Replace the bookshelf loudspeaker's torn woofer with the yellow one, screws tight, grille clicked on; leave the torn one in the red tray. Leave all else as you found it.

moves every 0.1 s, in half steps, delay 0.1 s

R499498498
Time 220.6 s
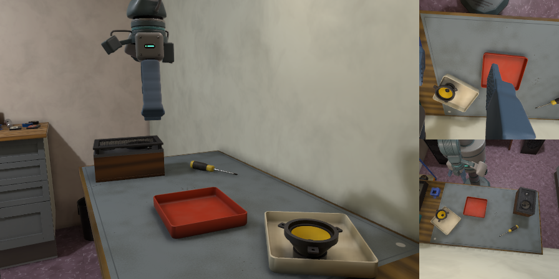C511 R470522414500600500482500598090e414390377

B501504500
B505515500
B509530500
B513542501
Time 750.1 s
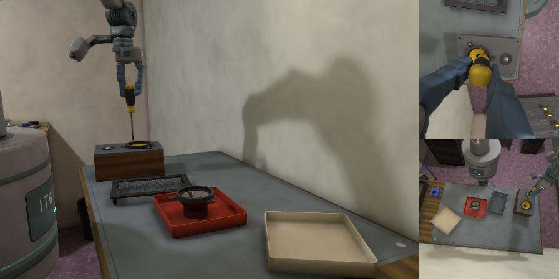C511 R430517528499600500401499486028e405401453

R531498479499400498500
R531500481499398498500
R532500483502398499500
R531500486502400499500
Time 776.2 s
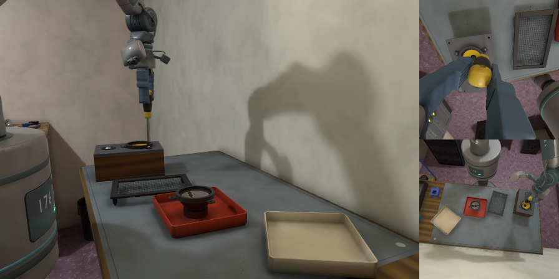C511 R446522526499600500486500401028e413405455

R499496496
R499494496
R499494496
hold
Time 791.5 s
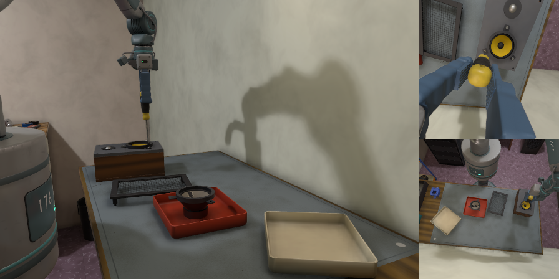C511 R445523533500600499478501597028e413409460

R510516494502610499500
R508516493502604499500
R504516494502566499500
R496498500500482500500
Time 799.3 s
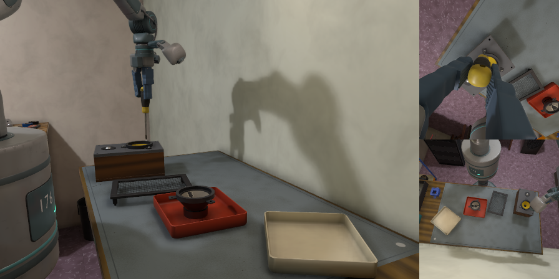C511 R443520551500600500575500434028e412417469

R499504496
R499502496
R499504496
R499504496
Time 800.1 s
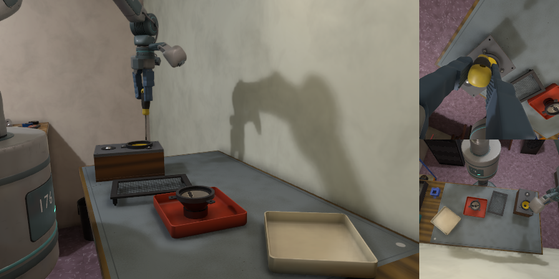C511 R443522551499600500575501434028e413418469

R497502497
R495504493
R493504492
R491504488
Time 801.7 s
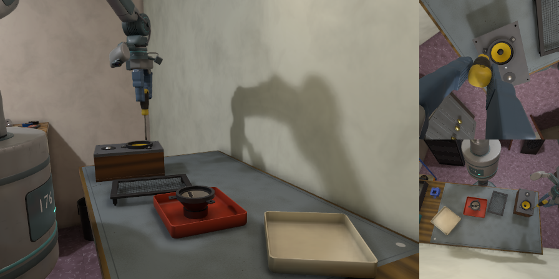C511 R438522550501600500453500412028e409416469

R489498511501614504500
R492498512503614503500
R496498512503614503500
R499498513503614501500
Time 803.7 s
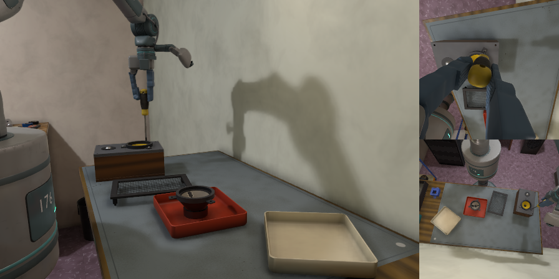C511 R444522552500600501600500492028e413419471

hold
hold
R497490499
R496482501498490501500
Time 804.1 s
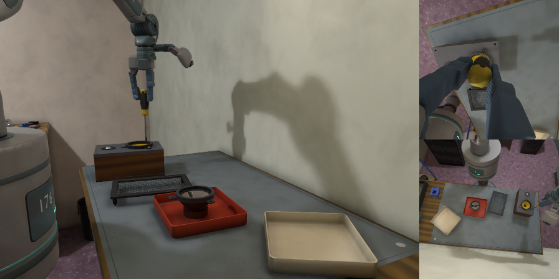C511 R444522552500600501599500488028e413419470

R496484506500450500500
R496494510502406499500
R494498511502388499500
R491496510502386499500
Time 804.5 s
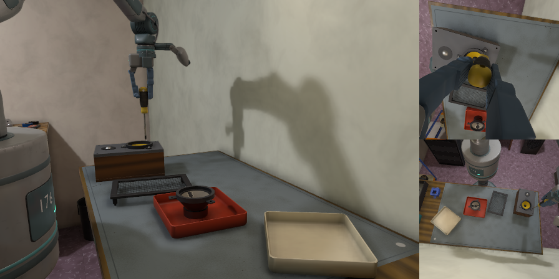C511 R443521554500600500593500536028e413420471

R490496506502386499500
R487496505503386501500
R486498503503386501500
R485498500503386501500
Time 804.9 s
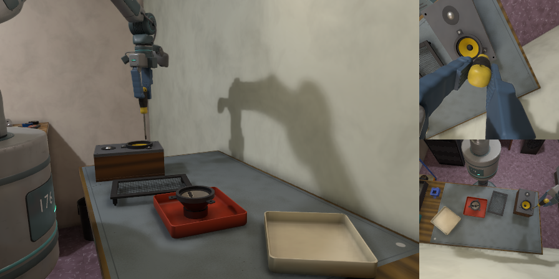C511 R441521556500600500532500595028e412421472

R483496496500386500500
R483496494500386500500
R486498491500386500500
R489498487500384500500
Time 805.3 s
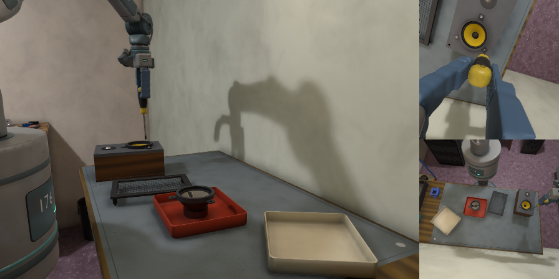C511 R438521556500600501448499586028e410420472

R490496485500384500500
R491496484500386500500
R495496483500386500500
R500496483500386500500
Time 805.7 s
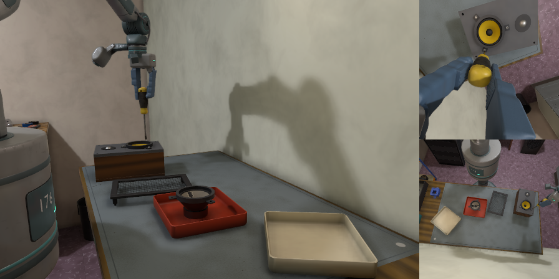C511 R436521553500600501401500515028e409418470

R504498483500386500500
R507498484499384498500
R507496484499384498500
R508496488499384498500
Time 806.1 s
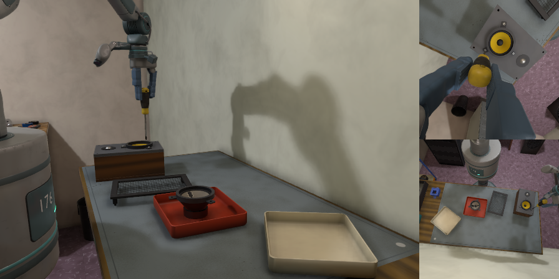C511 R437521550500600500426500433028e410416469

R510496492500386500500
R510498494500394500500
R507504495501442497500
R500508496501492497500
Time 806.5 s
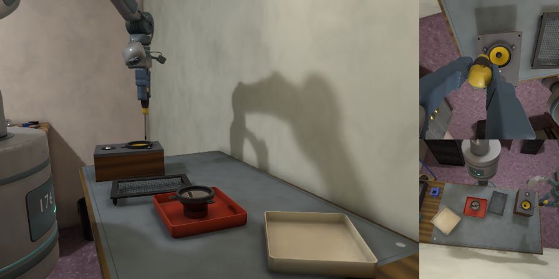C511 R439521549499600500491500400028e411416468

R497504497
R497500499
hold
hold
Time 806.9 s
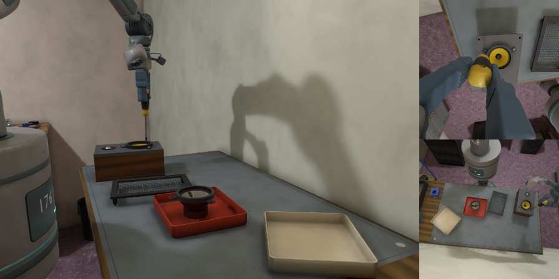C511 R440522549500600500494500400028e411416469

R491500499500548500500
R484500502500596500500
R483500505500614500500
R484500509501614502500
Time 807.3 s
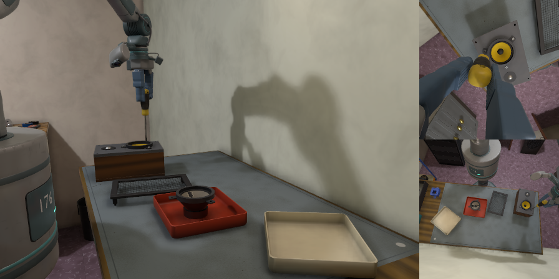C511 R438522550501600500460500408028e410416469

R489500511503614501500
R492500512503616501500
R496500512503616501500
R499500513503614501500
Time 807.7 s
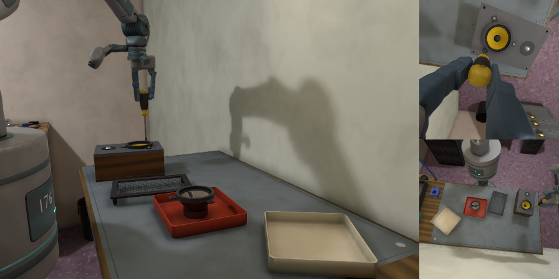C511 R436522552501600499402500482028e409418471

R503500512503614501500
R506500510502616499500
R508500510502616499500
R511500506502614499500
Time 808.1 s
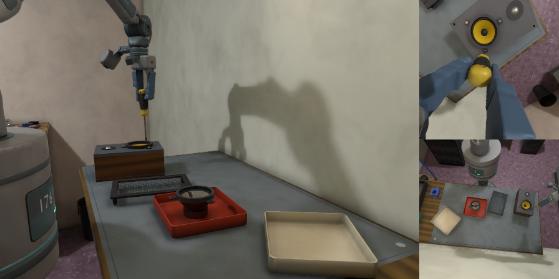C511 R437522556500600499422500563028e410421473

R514500503501614497500
R513500499501616497500
R514500497501616497500
R512500493501614497500
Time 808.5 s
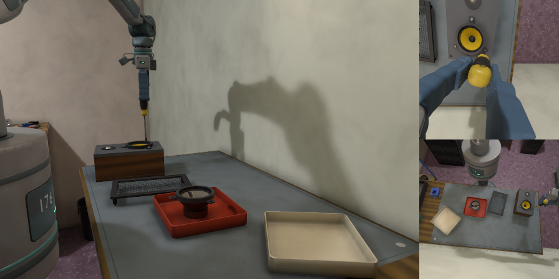C511 R440522557499600500498500600028e411422474

R513500490499614498500
R510500487499614498500
R507500484499614498500
R504500483499614498500
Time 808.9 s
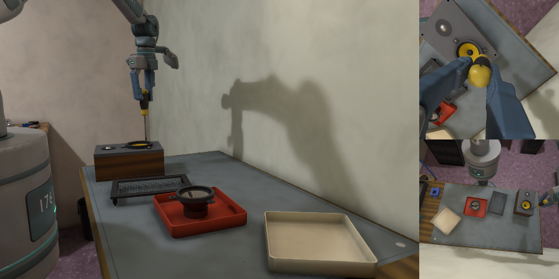C511 R443522555499600501575500566028e413422472

R502502482497614499500
R500500483497606499500
R498492490497566499500
R497484499497514499500
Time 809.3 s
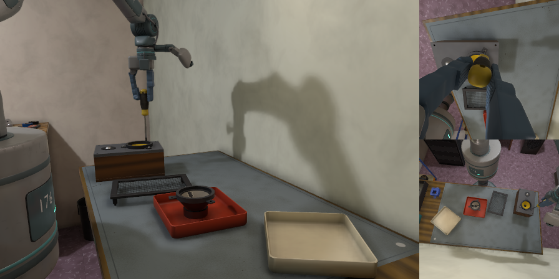C511 R444522552500600501600500498028e413419470

R496484506497454499500
R496492510500406500500
R494498511503388501500
R491498510503386501500
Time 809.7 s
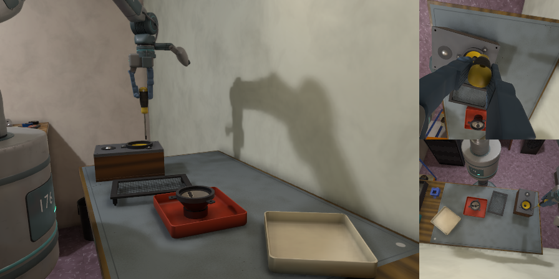C511 R443521554500600499597500525028e412420471

R488496507503386501500
R485496506503386501500
R486496501503386501500
R485496500503384501500
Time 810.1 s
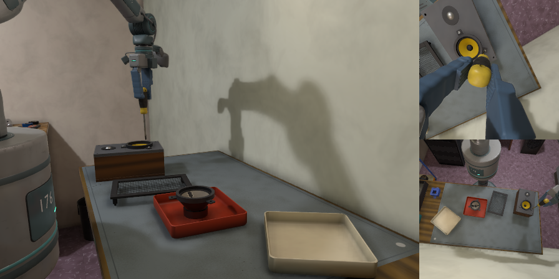C511 R441521556500600500533500594028e412421472

R484496498500384500500
R484498493500386500500
R486498491500386500500
R487498488501386502500
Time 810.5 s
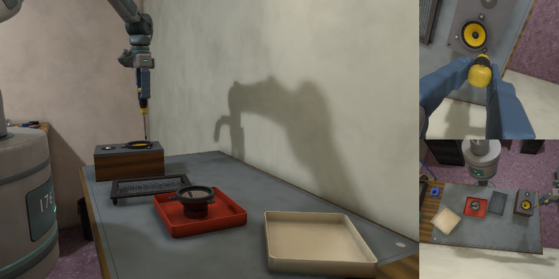C511 R438521556500600500458500591028e410420472

R490496485500386500500
R493496483500384500500
R495496483500384500500
R500498483500386500500
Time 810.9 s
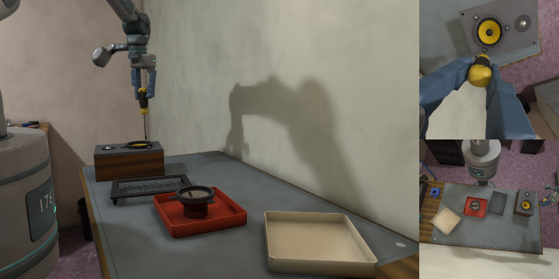C511 R436521553500600501401499514028e409418471

R503498481500386500500
R504496483499384498500
R507496486499384498500
R509496490500386500500
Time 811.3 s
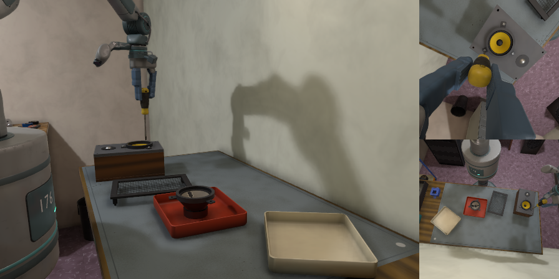C511 R437521550499600500419500441028e410416469

R512498491500386500500
R510500494501394497500
R505504496501440497500
R499506496501490497500
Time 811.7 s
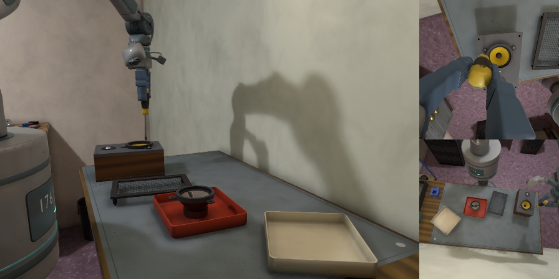C511 R440522549500600500496500400028e411416468

R497504497502508499500
hold
hold
R492502501500548500500
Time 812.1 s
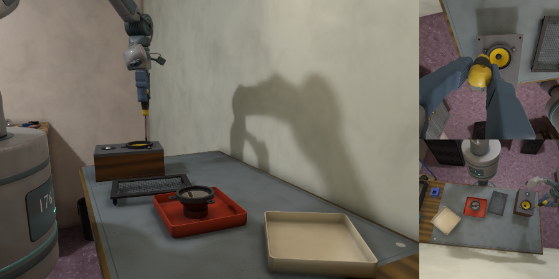C511 R440522549500600500494500400028e411416468

R486502501500596500500
R483502507500614500500
R486502508501614502500
R489502511501614502500
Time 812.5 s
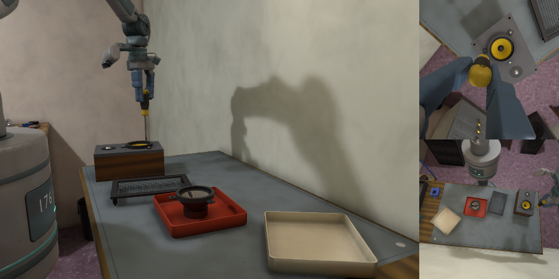C511 R437522550501600499433500426028e409417469

R492502512503614501500
R496502512503616501500
R499502513503616501500
R503502514503614501500
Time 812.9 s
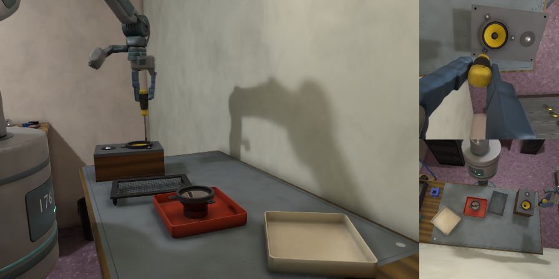C511 R436522553500600499400500503028e409419471

R507502512502614499500
R510502509504616499500
R511502506503616497500
R512502504503616497500
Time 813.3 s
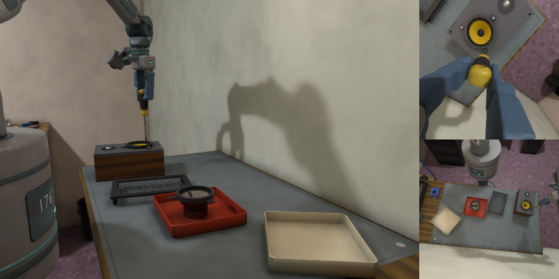C511 R438523556499600499438500578028e410422473

R515502500501614497500
R516502496501614497500
R514502492501616497500
R512502491500616496500
